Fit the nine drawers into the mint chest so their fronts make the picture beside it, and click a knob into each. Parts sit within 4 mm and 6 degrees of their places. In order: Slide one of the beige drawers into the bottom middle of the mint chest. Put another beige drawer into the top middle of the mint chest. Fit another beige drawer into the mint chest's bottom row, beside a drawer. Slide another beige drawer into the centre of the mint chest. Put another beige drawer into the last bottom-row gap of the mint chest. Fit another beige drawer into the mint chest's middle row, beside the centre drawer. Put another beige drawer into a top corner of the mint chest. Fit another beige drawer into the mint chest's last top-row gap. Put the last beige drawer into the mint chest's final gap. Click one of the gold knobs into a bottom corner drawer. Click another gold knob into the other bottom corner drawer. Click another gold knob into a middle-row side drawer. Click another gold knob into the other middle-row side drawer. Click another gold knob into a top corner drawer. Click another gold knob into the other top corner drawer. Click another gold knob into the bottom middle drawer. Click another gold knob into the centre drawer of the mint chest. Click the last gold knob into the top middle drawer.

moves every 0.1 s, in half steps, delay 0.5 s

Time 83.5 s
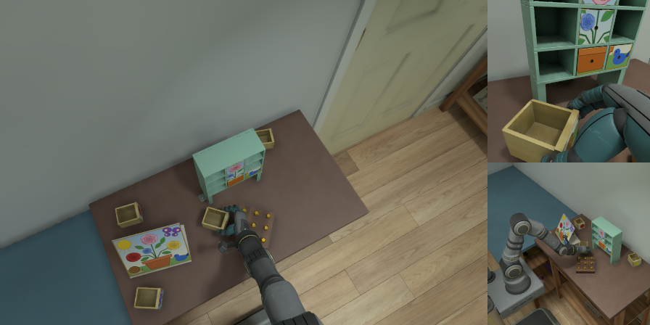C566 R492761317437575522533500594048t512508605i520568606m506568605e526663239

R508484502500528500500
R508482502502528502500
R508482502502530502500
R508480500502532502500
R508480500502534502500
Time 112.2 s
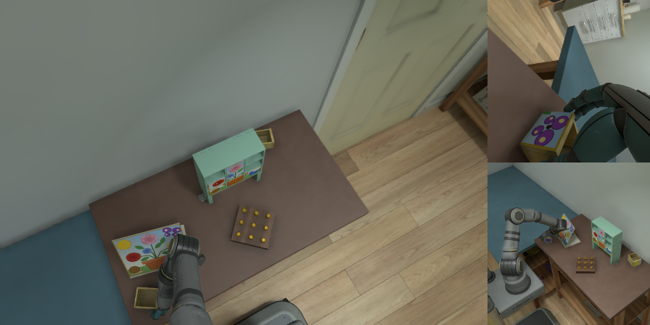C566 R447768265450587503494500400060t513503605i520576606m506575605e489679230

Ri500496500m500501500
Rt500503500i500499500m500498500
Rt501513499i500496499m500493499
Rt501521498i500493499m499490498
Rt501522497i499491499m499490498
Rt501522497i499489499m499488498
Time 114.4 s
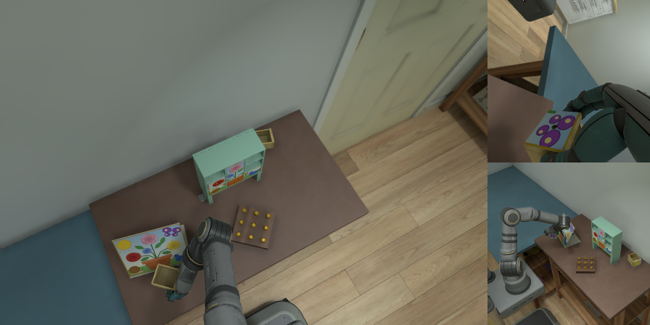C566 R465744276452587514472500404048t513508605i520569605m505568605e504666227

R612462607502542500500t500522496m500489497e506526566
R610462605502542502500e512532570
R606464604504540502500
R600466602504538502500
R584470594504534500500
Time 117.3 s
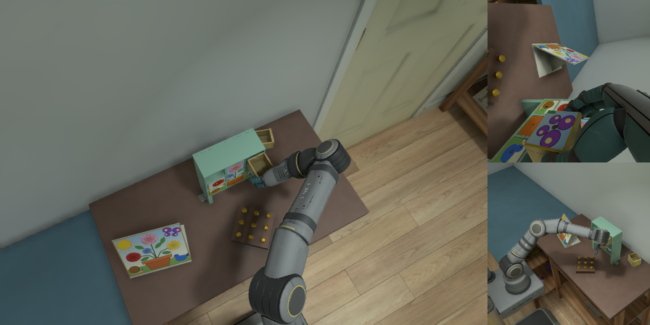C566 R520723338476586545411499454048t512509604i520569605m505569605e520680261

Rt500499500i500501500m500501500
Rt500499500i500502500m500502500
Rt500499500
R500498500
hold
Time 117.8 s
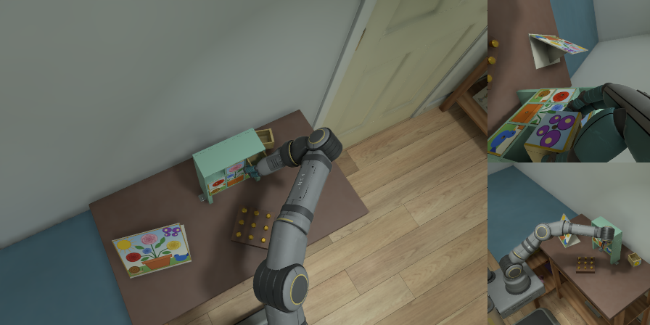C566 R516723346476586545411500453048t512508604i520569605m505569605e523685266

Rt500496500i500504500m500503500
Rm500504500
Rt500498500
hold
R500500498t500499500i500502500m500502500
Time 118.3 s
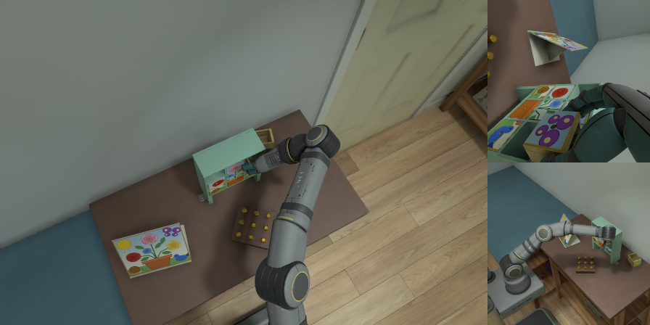C566 R516723347476586545411500454053t512506604i520571605m505571606e524686267

R506500488
R513500476
R519500464
R521500462
R529502477498500498500
R532504497
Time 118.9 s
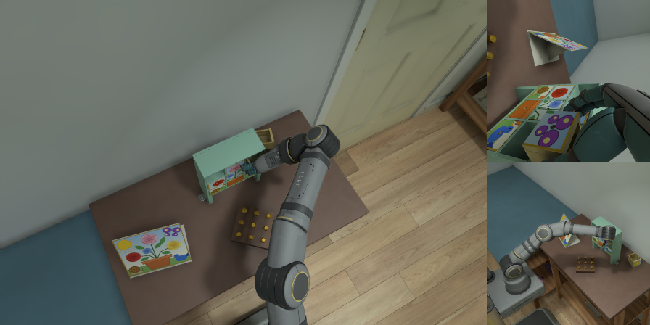C566 R516723347476586545411500454060t512503604i520575605m505575606e523686267

R530508517498502498500
R521508530
R507506536
R493502538
R485500534
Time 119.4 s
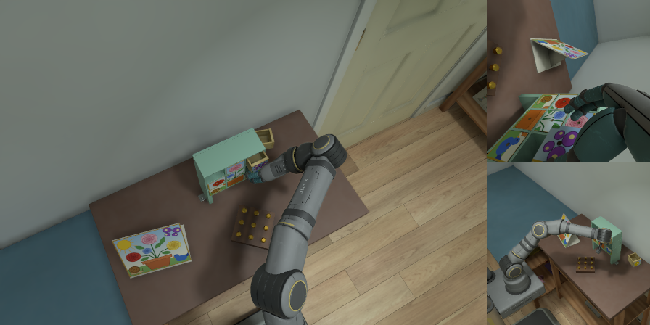C566 R519723341476586545411500454062t512502604i520576605m505576606e521682263

R487498528
R492500520
R496500512
R496500506
hold
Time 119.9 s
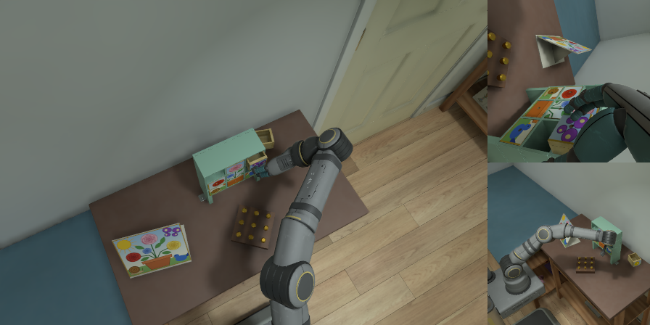C566 R523724346477587545411500454062t512502604i520576605m505576606e526687268

hold
R502498496
R506498488m499501500
R513500476
R519500464
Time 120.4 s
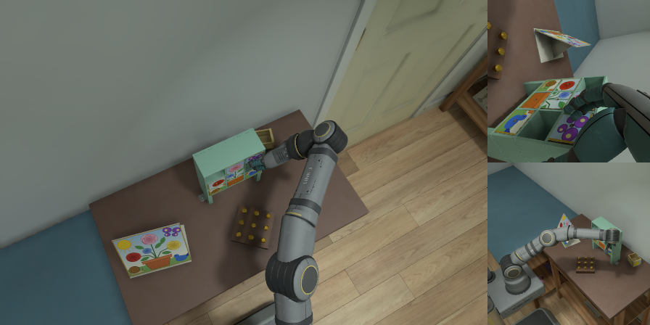C566 R521724350477587545411500454062t512502604i520576605m506576606e529691270

R523500457
R523500453498502500500
R521500456
R519500464498500500500
R513498476
hold
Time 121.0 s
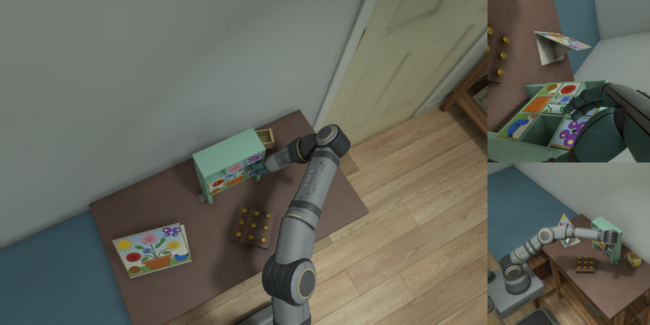C566 R523724347477586545411500454062t512502604i520576605m505577605e527687268

hold
hold
hold
B500498500
B502491500
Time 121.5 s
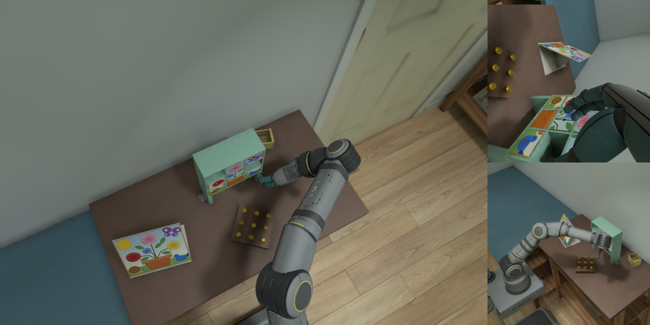C566 R527724339477587545411500455062t512502604i520576605m505577605e524681263

R502500502 B505482500
B507472500
B509464500
B511456500
B513449500
B515443500
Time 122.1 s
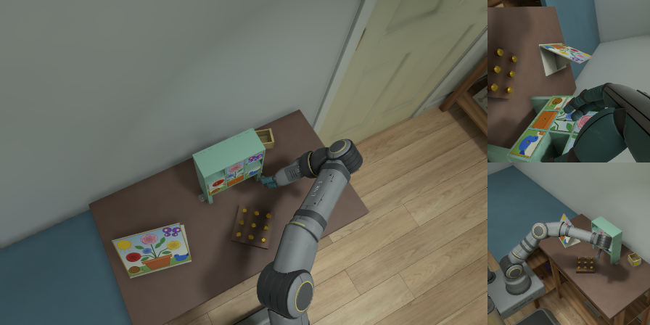C566 R528724338477587545411500455062t512502604i520576605m505577605e525681264

B516438499
B517435499
B517433500
B517433500
B517434500
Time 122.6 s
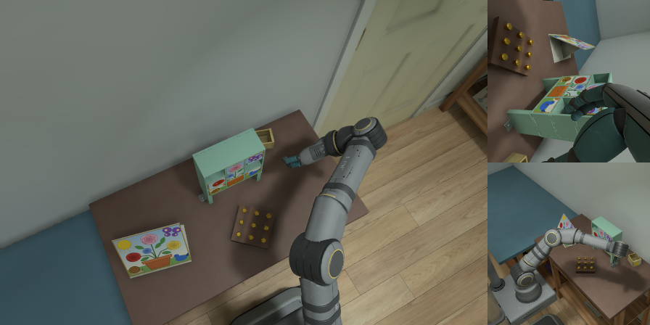C566 R546724355477587544411500455062t512502604i520576605m505577605e541681277

B517436500
B516439500
B514445500
B512451500
B511458499
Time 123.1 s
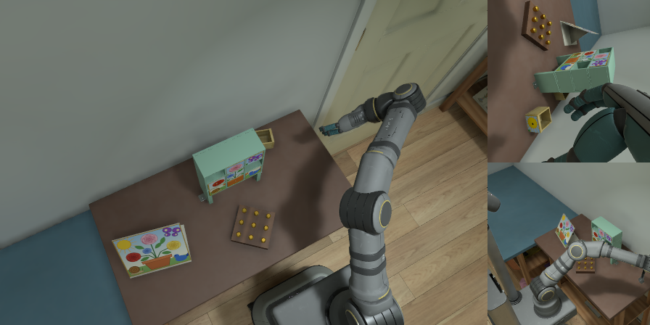C566 R572724377477587544411500455062t512502604i520576605m505577605e568681301

B509466499
B507475500
B504484500
hold
hold
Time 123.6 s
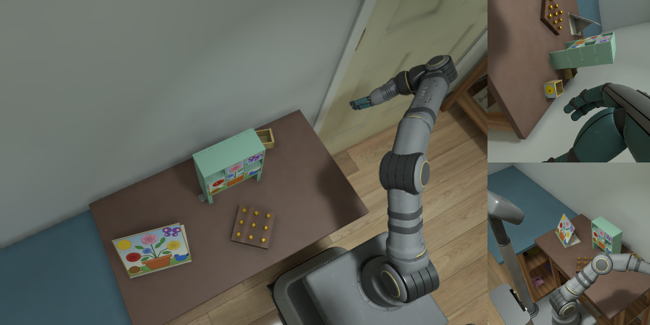C566 R598724400477587544411500455062t512502604i520576605m505577605e592681322

hold
hold
hold
hold
hold
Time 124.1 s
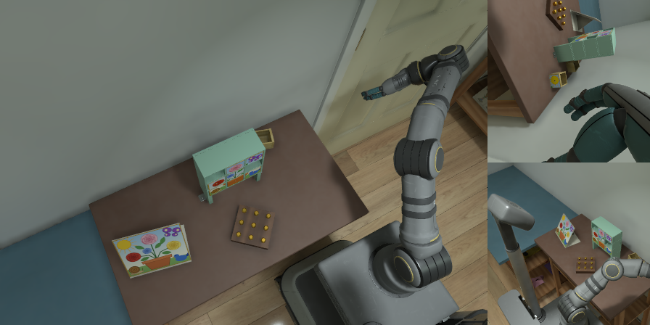C566 R606724406477587544411500455062t512502604i520576605m505577605e601681331

R488504498494506504500t500497500i500503500m500503500
R476510495486514508500
R458518493476526511500
R444524491468536515500
R426532488459546523500
R416538486453552529500
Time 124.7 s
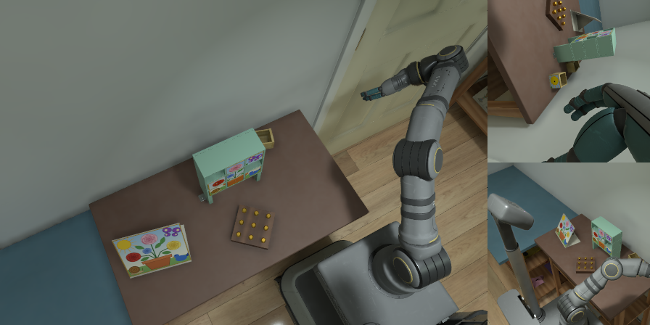C566 R605724406477587544411500455062t512502604i520576605m505577605e601681331

R408542484447558531500
R406544484443560533500
R404546484441562533500
R406546484441562533500
R406546482439562533500
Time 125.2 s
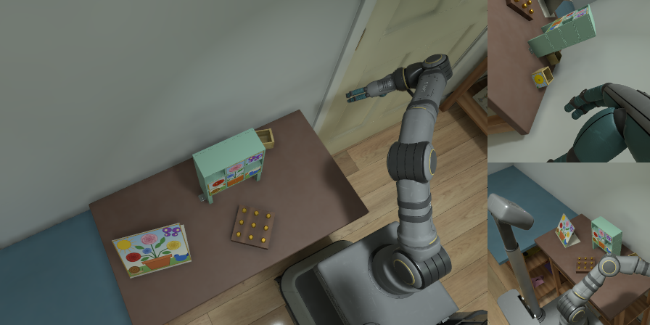C566 R594729404476592530404481480068t512499604i520579605m505580605e597680328

R406546482439562531500
R408544482437562529500e465496471
R408544482437560529500
R410546482439560527500
R414544482441558527500
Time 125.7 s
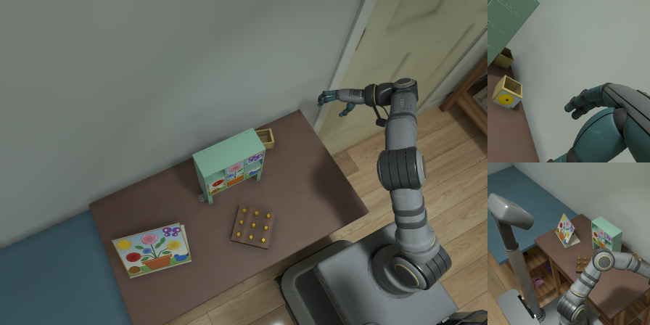C566 R573739399461592505415462536068t512499604i520579605m505580605e590678323

R424542484447552523500
R438538487454546521500
R454532489464536515500
R470526493474526511500
R484516496486516506500
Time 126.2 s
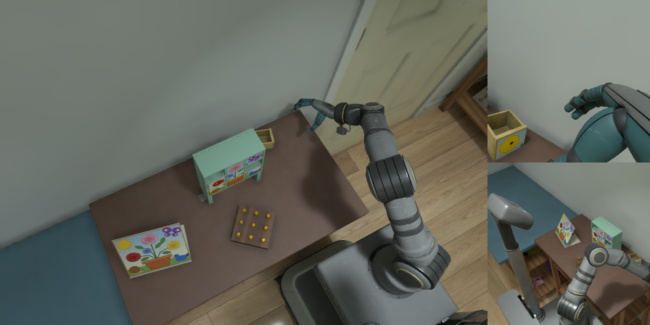C566 R551749395439578487451476584068t512499604i520579605m505580605e583677317

hold
hold
hold
R490514500
R476530497e478524505
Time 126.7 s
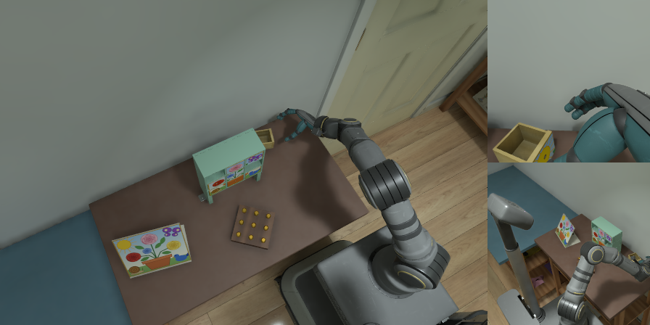C566 R539756392425565486480499598068t512499604i520579605m505580605e579677314

R464548495500500502500
R458554493t500503500i500497500m500498500
R462550493t500506500i500495500m500495500
R468540495i500495500
R480524496t500505500i500495500m500495500
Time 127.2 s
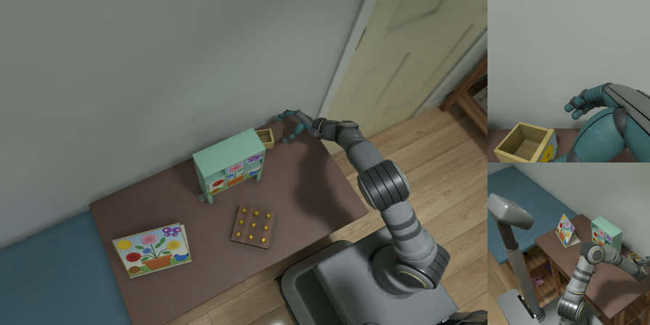C566 R538758392425565486482500598068t512499604i520579605m505580605e578678314

R492512498t500505500i500495500m500495500
Rt500505500i500495500m500495500
Rt500505500i500495500m500495500
Rt500501500i500499500m500495500
Rm500499500
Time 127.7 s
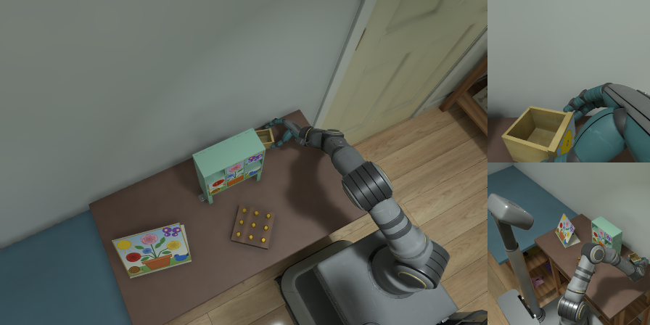C566 R530767391424564486482500598060t512503604i520575605m505576605e572685316

Rt501509500i500496500m500497499
R500496502t501518498i500492499m500494498
R500482502t501523497i499490499m500491498
R502464500i499490499m500490498
R506440496t501522497i499488499m500489498
R508420492502498502500e525452469
R498396492510498510500e529448463
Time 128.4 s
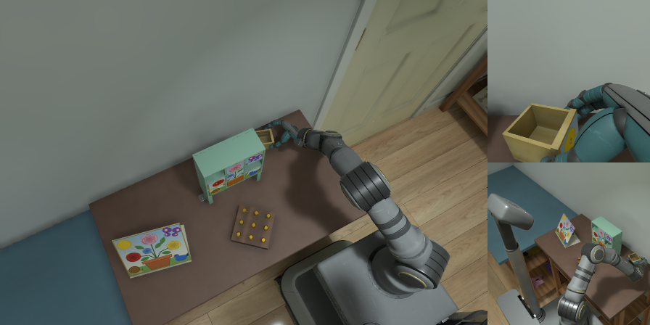C566 R529769390424564486482500598051t513507604i520570605m505570606e572686316

R482380492516498520500e531450461
R468368489521498530500e533452461
R462362483525498537500e535456459
R461360477529502541500e535460457
R459362469529506543500e533464455
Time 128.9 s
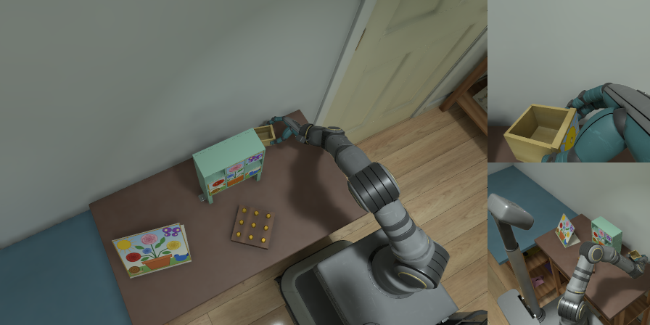C566 R530760390424564487482500598048t512509605i520569605m505569605e575680313

R459368463529510545500
R461374459529514545500
R465384457527518545500
R469392455525520543500t503522496
R473402455521522542500
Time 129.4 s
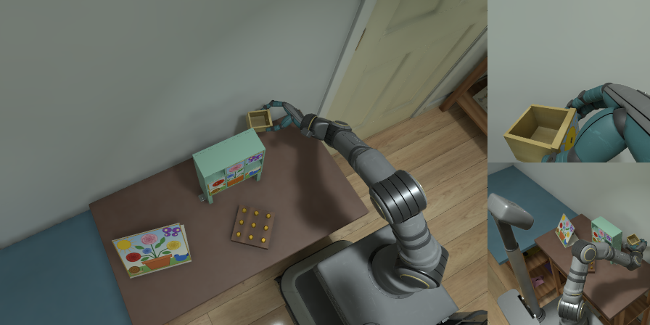C566 R523732387412548495483480597048t512509605i520569605m505569605e582669304

R475408453519524540500
R479414454517528540500
R481420452515532538500
R485424450513534538500
R487432448509536538500
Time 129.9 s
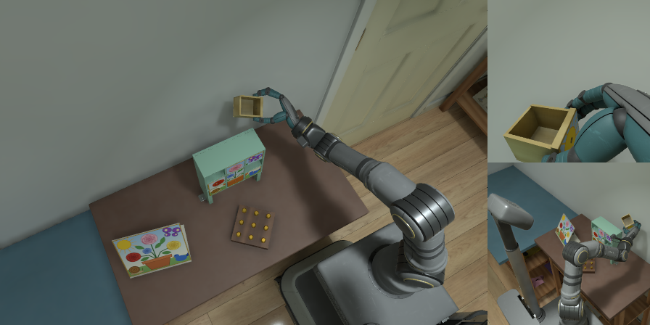C566 R514703379402516512504457590048t512509605i520569605m505569605e588663294

R489440444505540538500
R491448440501542538500
R493462436493544536500e467512469
R498476434487546532500
R496500430475546525500
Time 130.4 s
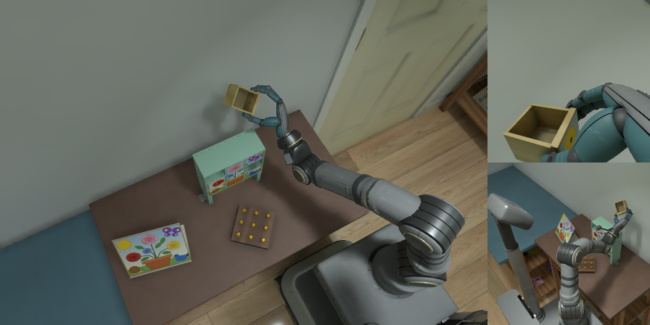C566 R509683369407485533536451580048t513509604i520569605m505569605e590662289

R496522426466544519500
R492550422454538511500
R488574420446534503500
R484594420438526495500
R480606422434520486500
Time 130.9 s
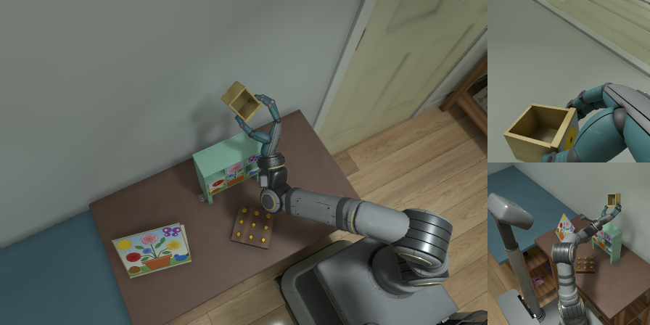C566 R508672356429463560570466563048t513509604i520569605m505569605e584663283

R476610423432514480500
R474612425433508476500
R472612431431504474500
R469608439431500472500
R471596457437498475500
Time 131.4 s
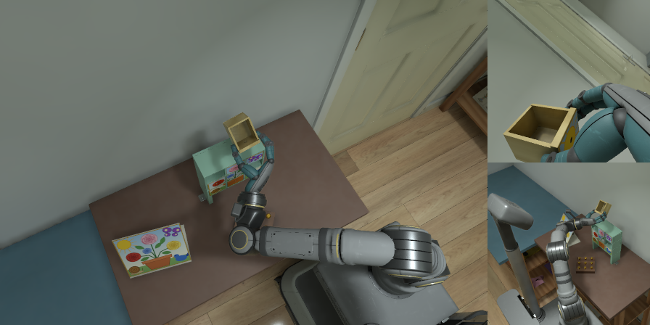C566 R506684339452484586588490547048t513509604i520569605m505569605e577668277

R475578477446496479500
R478552499462496485500
R484528516478498491500
R490510518
R496502512496500500500t501522497
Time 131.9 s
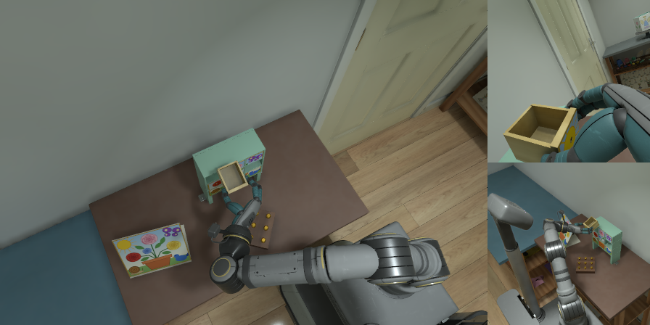C566 R500711323460537584590497543048t513509604i520569605m505569605e570673275

hold
hold
hold
hold
hold
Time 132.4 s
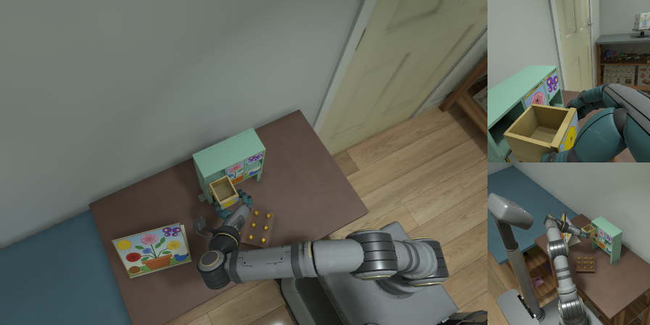C566 R496723321465562570589500545048t513509604i520569605m505569605e566677278

R502498502
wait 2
R498498510
R494496518502500502500
R489496526
R487498528
R487500534
R485500538
R483500538
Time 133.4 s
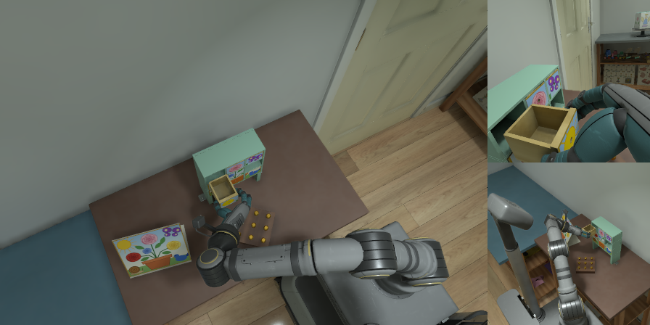C566 R496723322464562570589500545048t513509605i520569605m505569605e566677279

R483500536t501517498i499492499m500493499
R487500530t500506500i500497500m500497500
R491498522t500499500i500501500m500501500
R496498514t500499500i500501500m500501500
Rt500499500i500502500m500502500
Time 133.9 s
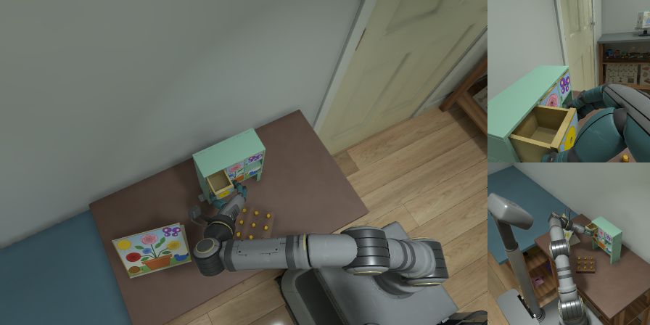C566 R492723328464561570589500545048t513509605i520569605m505569605e563680281

hold
hold
hold
Rt501502500
Rt500501500
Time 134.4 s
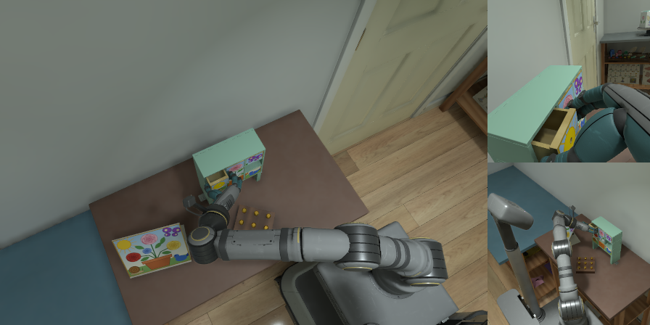C566 R490723334464561570589500545051t512507605i520570605m505570605e561683283

Rt500499500i500502500m500502500
Rt500497500i500504500m500504500
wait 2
R502500498t500497500i500502500m500502500
R506500488e504496486
R511500476
R517498466
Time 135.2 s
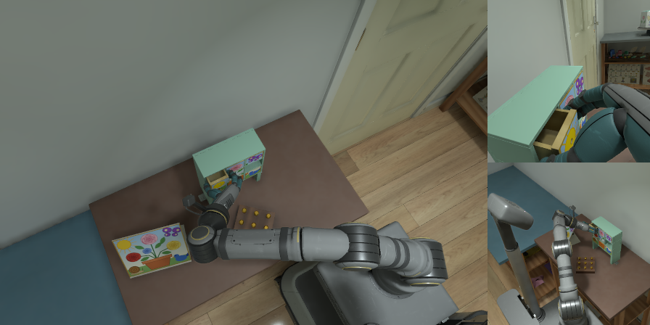C566 R489723334464561570589500545055t512506605i520573605m505573605e561683283

R517500464
R503504466498500500500
R487508474496500498500
R470512487494500496500
R464512501
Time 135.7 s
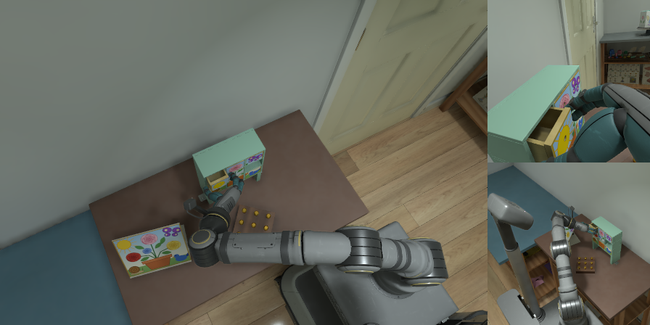C566 R490723331464561571589500545062t512502605i520576605m505576605e561682281

R468508517496500498500
R475502527
R485500530
R489500528
R492498520
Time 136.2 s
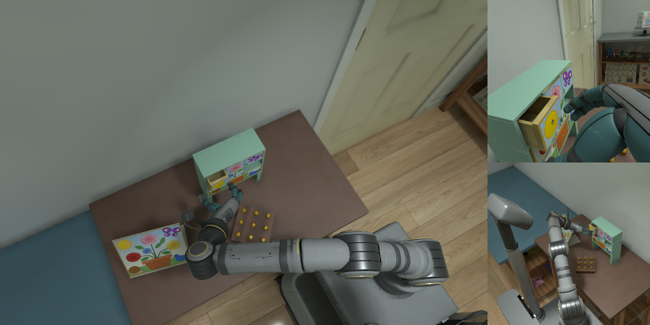C566 R488724325465563569589500545062t512502605i520576605m505576605e560683279

R496498514
hold
hold
hold
R506500494t500504500i500495500m500495500
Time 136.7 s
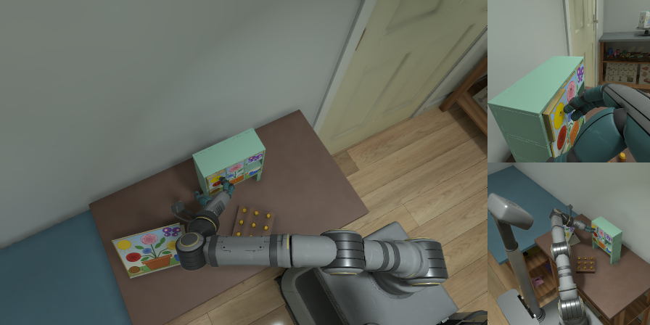C566 R484725330465564568589500545062t512502605i520576605m505576605e556690282

R512498484
R518488478508500502500m500495500
R526472485520502502500t500504500i500498500
R536444509538506503500t500505500i500498500m500498500
R545420535552508501500t500501500i500499500m500499500
R549402561562508495500t500503500i500498500m500498500
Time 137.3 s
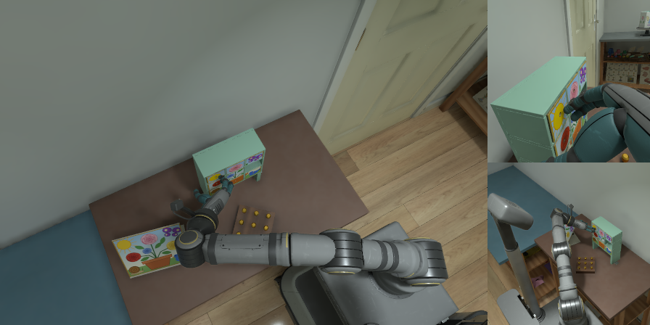C566 R483725331465564569589500545061t512502605i520576605m505576605e555691282

R550392577564508487500t500499500i501500500m500501500
R546386585564504479500m500501500
R544382585561500471500t500499500i500501500m500501500e522474501
R538382579557494461500
R534384573553488453500
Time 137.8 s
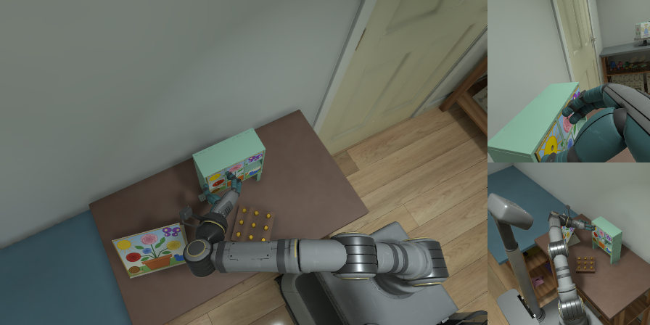C566 R489717331466549580590493542050t513508605i520571605m505570605e559685279

R527392563547480445500
R519404552539470441500
R509424540531462441500
R503442534525456445500
R495464526521454448500
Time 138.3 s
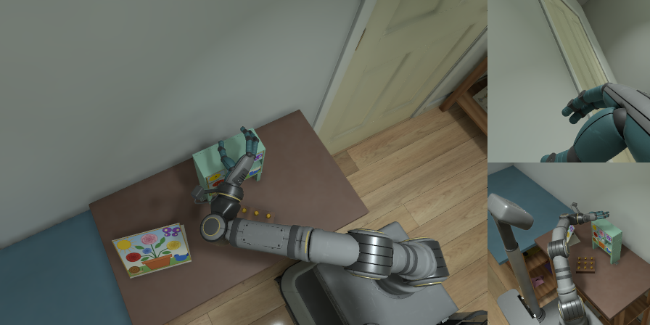C566 R499691348472513595587460531050t512508605i520571605m505571605e565678279

R489480522517450454500
R488498518513450458500
R488510518511450464500
R488520518511454470500
R486528518509456474500
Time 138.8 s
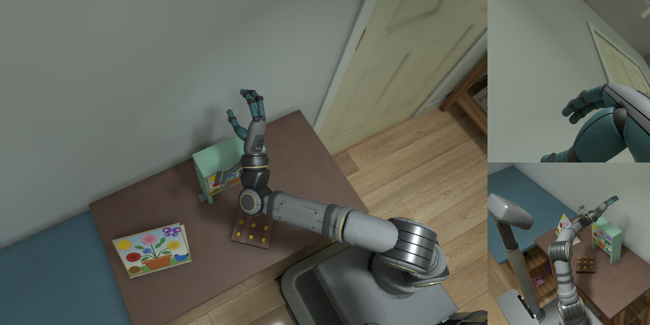C566 R502670359450501587550419530050t512508605i520571605m505571605e579666281

R486534518509458476500
R488538520511458476500
R489546522511458478500
R491556524513456478500
R493568530515452476500
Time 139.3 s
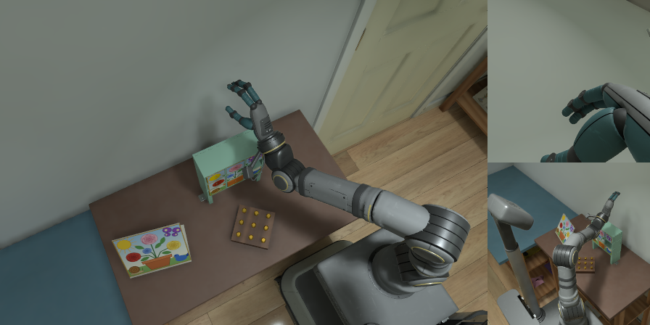C566 R498671362424512564513406532050t513508605i520571605m505571605e591661285

R495584536519450472500
R499602542521446468500e422562568
R505618548523446465500
R515630550525448461500
R525634553525452459500
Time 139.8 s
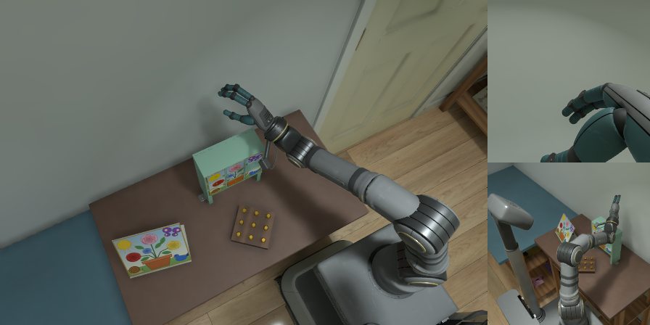C566 R495681366411522539487404524050t513508605i520571605m505571605e588663289

R535634553525458457500
R543634551523466455500
R551632549521474450500e490582566
R557630543519480446500e493572550
R557624533515486440500
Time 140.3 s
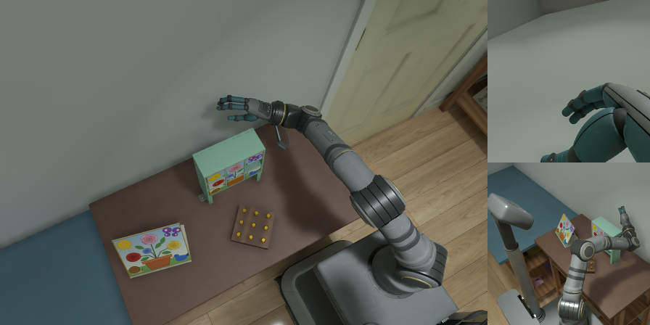C566 R495705375409541509458409497050t513508605i520571605m505571605e573676305

R554616521511492438500
R540594507507498446500
R518570494503500458500
R480542480501500474500
R445522469
